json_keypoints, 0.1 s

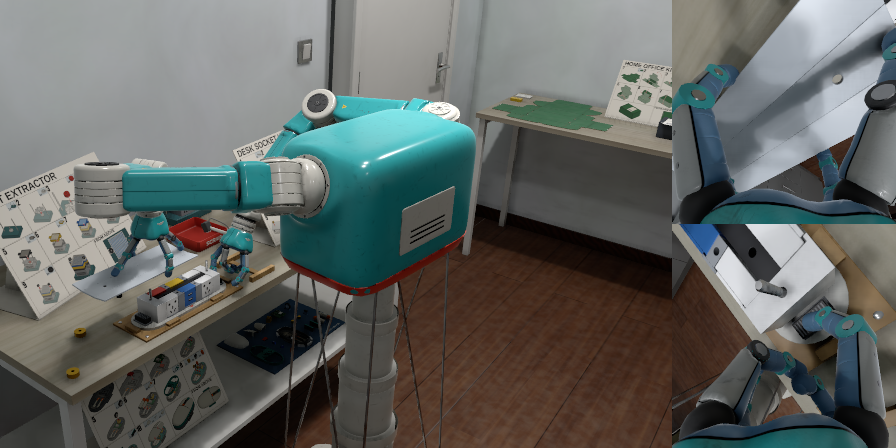R 368 139 41, -5 51 -86, 10 -85 -51, 0, tips 0 18 98, 31 0 122, 0 19 87, -33 0 123. L 378 347 151, 2 4 -100, 11 -99 -4, 126, tips 0 92 111, 58 0 123, 0 -98 107, -57 0 123. Base. Camera -849 1152 912, 59 -70 -41, -75 -66 4
{"right": {"points": [373.6, 77.6, 143.7, 366.6, 147.3, 45.8, 368.7, 130.2, 35.5], "thumb": [0.0, 17.6, 98.5], "index": [30.9, 0.0, 121.8], "middle": [0.0, 19.2, 87.2], "ring": [-33.3, 0.0, 123.0]}, "left": {"points": [375.0, 341.5, 270.8, 385.6, 274.0, 148.1, 370.1, 419.1, 153.8], "thumb": [0.0, 92.3, 110.9], "index": [58.0, 0.0, 123.0], "middle": [0.0, -97.9, 107.0], "ring": [-57.3, 0.0, 122.6]}, "base": [0.0, 0.0, 0.000]}

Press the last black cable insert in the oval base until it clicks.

{"right": {"points": [372.8, 78.0, 134.3, 364.6, 146.9, 35.8, 366.6, 129.8, 25.7], "thumb": [0.0, 22.0, 89.9], "index": [36.4, 0.0, 124.8], "middle": [0.0, 19.6, 90.9], "ring": [-33.7, 0.0, 122.9]}, "left": {"points": [375.6, 341.7, 270.6, 386.2, 274.3, 147.9, 370.6, 419.5, 153.7], "thumb": [0.0, 92.1, 111.1], "index": [45.6, 0.0, 124.0], "middle": [0.0, -97.9, 106.9], "ring": [-45.6, 0.0, 123.6]}}
